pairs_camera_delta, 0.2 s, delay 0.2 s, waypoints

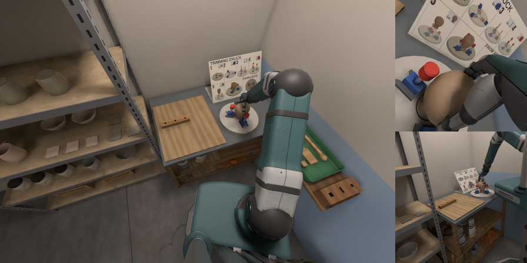R 298 -167 973, 9 54 84, 7 -84 53, 90, tips 15 -8 124, 21 97 125, 4 98 125. Camera 869, 0 -53 -85

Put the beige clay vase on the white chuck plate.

position x=+0 y=+2 z=+1 rotation rx=+0.0 ry=-0.1 rz=+0.0 grip=-13 thumb thumb_x=+0 thumb_y=+3 thumb_z=+0 index index_x=-1 index_y=-2 index_z=+0 middle middle_x=+0 middle_y=-1 middle_z=+0
